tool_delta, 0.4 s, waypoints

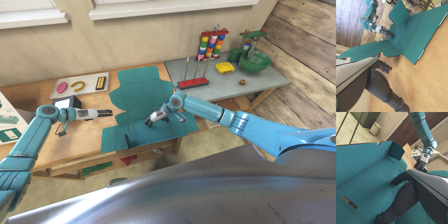R -59 592 304, -5 99 10, -97 -2 -25, 96, tips 16 -9 122, 21 100 126, 5 106 125. L -397 575 341, 1 90 44, -97 12 -22, 96, tips 15 13 123, 21 -106 124, 4 -107 125. Base. Head -15 57. Camera 607, 0 84 54, 100 0 0

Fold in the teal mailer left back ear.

R503495512503501500486t503501500i500490502m500500500 L493457509500500500500t500500500i500500499m500500500
